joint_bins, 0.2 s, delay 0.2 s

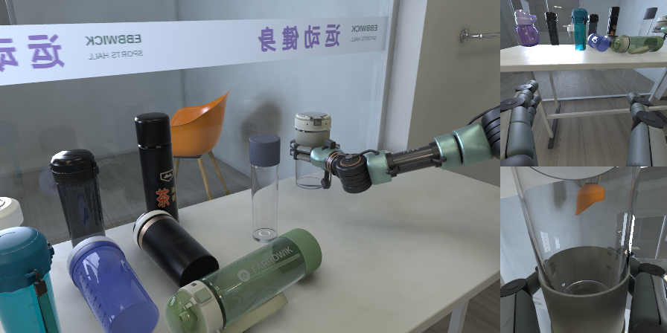R joints -18 49 89 -50 -60 23, 443 -710 127, 50 -87 -2, 87 50 3, 67, tips 0 -43 144, 12 40 146, -12 41 146. L joints -11 38 71 134 -62 -25, 465 335 17, 62 -76 -17, -78 -62 -4, 126, tips 0 75 145, 12 -74 147, -12 -74 147. Torso joints 665. Camera 381 329 471, 20 -91 -37, -98 -21 -2

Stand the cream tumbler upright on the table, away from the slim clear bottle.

131 123 122 121 132 130 106 128 128 128 128 128 128 128 128 128 128 128 128 128 128 128 255 128 128 128 128 128 128 128 128 128 128
